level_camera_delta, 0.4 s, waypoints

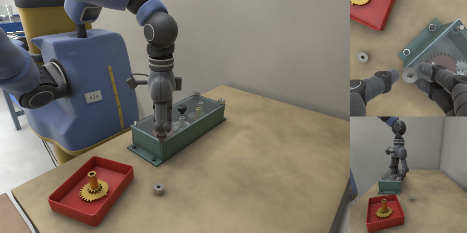R -34 355 566, -1 100 0, -1 0 100, 29, tips 0 -27 177, 15 25 178, -15 25 178. Base. Camera 1283, 0 48 88, 100 0 0

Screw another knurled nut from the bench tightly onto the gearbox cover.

R502500501500408500501t500501500i500500500m500500500 B500500500
